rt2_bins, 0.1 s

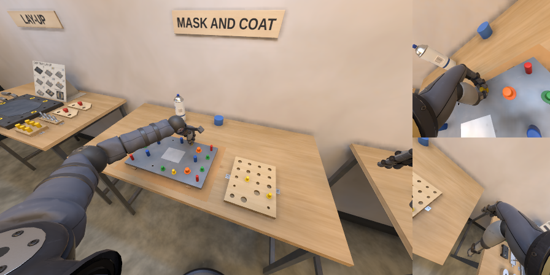R 460 -370 278, 0 0 -100, 100 0 0, 96, tips 15 -12 123, 21 106 124, 4 106 125, -13 107 122, -28 104 102. L 661 286 46, 0 -1 -100, -100 -7 0, 4, tips 16 -37 124, 24 -54 125, 7 -58 125, -11 -43 56, -22 -41 51. Base. Head 18 41. Camera 130 26 594, 71 23 -66, 31 -95 0

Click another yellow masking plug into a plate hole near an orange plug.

0 128 128 128 128 128 128 0 128 128 128 128 128 128 128 128 128 128 128 128 128 128 128 128 128 128 128 128 128 255 128 128 128 128 128 128 128 128 128 128 128 128 128 128 128 128 128 128 128 128
